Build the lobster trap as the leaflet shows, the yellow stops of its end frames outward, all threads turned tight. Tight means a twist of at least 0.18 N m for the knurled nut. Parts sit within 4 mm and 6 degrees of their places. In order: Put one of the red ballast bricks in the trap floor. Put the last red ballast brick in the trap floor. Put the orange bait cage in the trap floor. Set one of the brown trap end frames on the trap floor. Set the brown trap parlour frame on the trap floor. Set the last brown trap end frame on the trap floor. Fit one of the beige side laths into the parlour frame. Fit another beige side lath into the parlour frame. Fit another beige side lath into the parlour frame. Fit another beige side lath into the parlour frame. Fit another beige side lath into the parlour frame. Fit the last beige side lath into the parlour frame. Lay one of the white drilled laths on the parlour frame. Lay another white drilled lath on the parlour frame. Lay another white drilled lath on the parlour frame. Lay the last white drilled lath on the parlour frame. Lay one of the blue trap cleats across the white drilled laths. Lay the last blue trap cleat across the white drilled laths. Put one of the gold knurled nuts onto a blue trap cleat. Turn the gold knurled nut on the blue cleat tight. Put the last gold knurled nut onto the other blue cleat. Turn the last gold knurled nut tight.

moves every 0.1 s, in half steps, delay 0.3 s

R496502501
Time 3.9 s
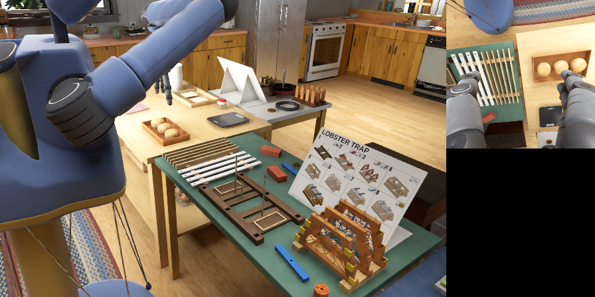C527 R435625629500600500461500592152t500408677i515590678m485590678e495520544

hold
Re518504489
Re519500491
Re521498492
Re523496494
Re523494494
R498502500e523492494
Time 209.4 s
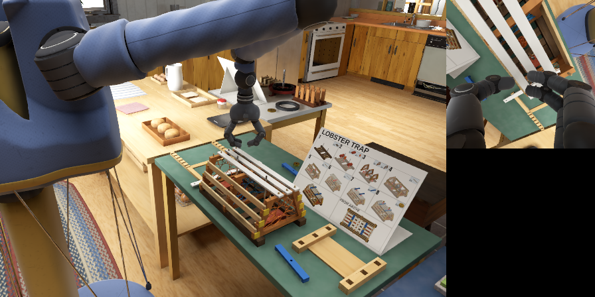C527 R523648545502600498401502514020t500478659i515520660m485520660e543511453

R502546579504562501500e510568543
R500574569504556501500e511584539
R501596561504546501500e509594539
R499610553504536499500
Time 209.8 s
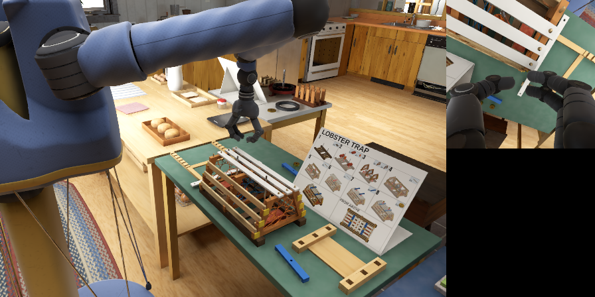C527 R524651563499600499420500560020t500478659i515520660m485520660e544518468

R501614549504522499500
R498610545502510498500
R498590537e496574533
R497566527
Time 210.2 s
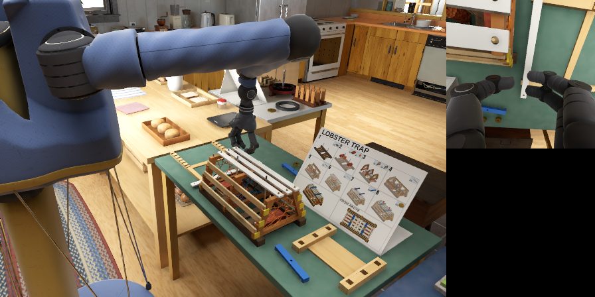C527 R525669574498600501441498580019t500478659i515520660m485520660e545535480

R499534514
hold
hold
R498500500
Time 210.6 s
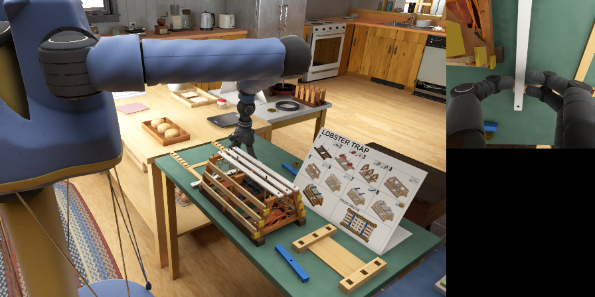C527 R525689583498600501445498583019t500478659i515520660m485520660e543550490

hold
hold
hold
hold
hold
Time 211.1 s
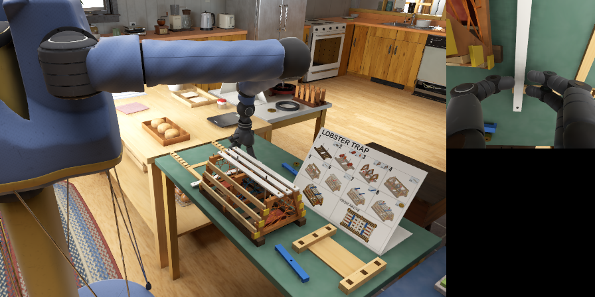C527 R526690583499600502444498583019t500478659i515520660m485520660e543551490

R498500498
hold
R498500498
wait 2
R496508501
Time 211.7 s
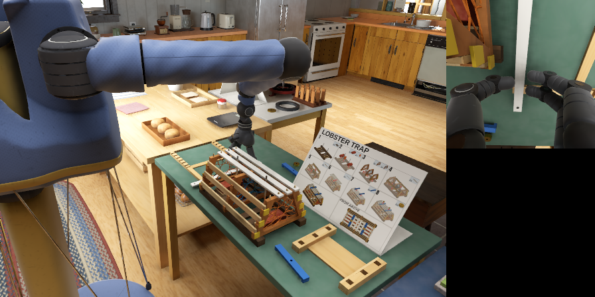C527 R526690583499600502444498583019t500478659i515520660m485520660e543551490

R496518501500500502500
R496522501
R498520500e501520496
R498516502e504514499
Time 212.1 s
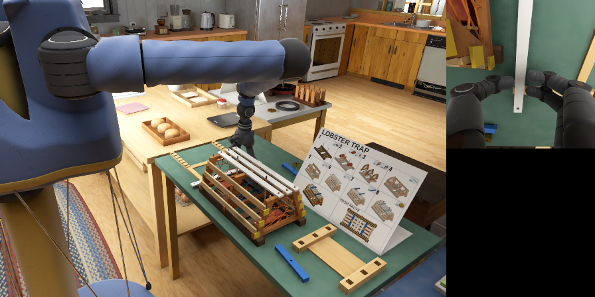C527 R525691583499600502444498583019t500478659i515520660m485520660e544552490

R496512503
hold
hold
Rt500504500i500496500m500496500
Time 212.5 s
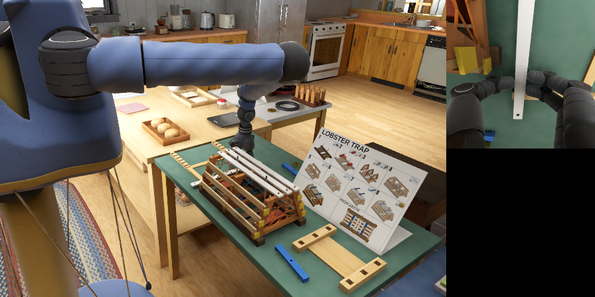C527 R526695583498600502444498583019t500478659i515520660m485520660e543554490

R498500500t500505500i500495500m500495500
Rt500505500i500495500m500495500
Rt500501498i500499499m500499499
Rt500502497i500498498m500498498
hold
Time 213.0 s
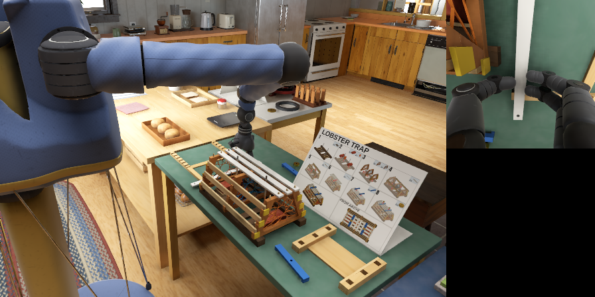C527 R526695583498600502444497583015t500480659i515518661m485518660e543554490

hold
Rt500503498m500497499
Rt500504498i500497499
Rt500505498i500496499m500496499
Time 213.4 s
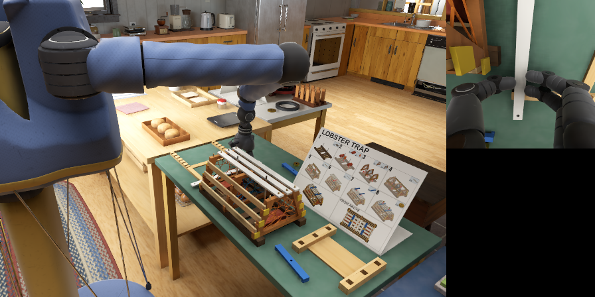C527 R526695583498600502444497583015t500480659i515518660m485518660e543554490

hold
R496500503
R488500512t500506497i500495498m500495498
R482500524
R477500531
R477498531
R479498528
R482498526t500505497i500496498m500496498
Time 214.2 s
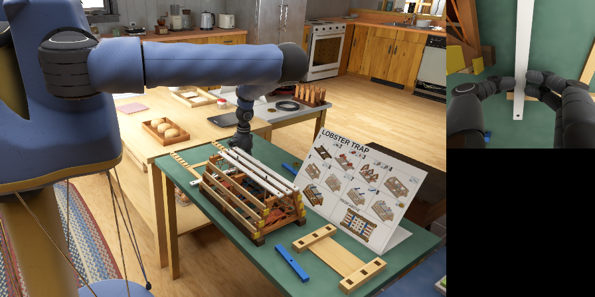C527 R524695585498600502444497583015t500480659i515517660m485517660e543555493

R487498517t500502499i500499499m500499499
Rt500499500i500501500m500501500
Rt500498500i500502500m500502500
R498500500t500497500i500503500m500503500
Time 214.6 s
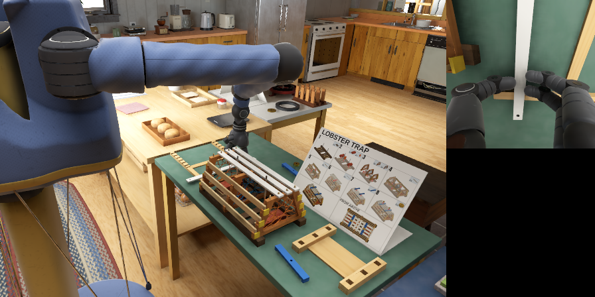C527 R520695592498600502444497583015t500480659i515517660m485517660e541556498

Rt500498500
hold
hold
R484498493
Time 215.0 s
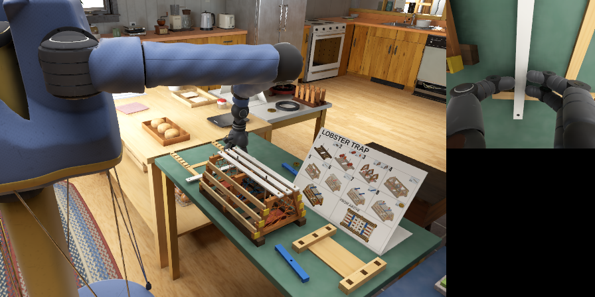C527 R520695592498600502444497583019t500478659i515520660m485520660e540556499

R471496483e507502481
R461498476e507502481
R459498475
R464504478
R471506483
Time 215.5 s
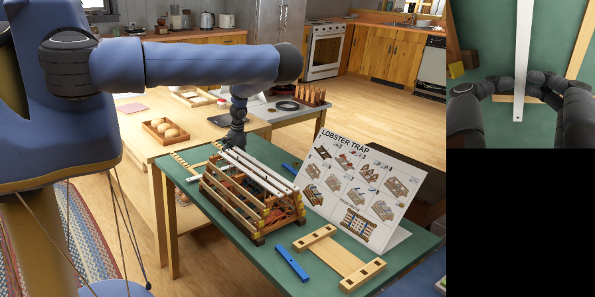C527 R517695590498600502444497583020t500478659i515521660m485521660e541556498

R482504491
hold
hold
Rt500506500i500495500m500495500
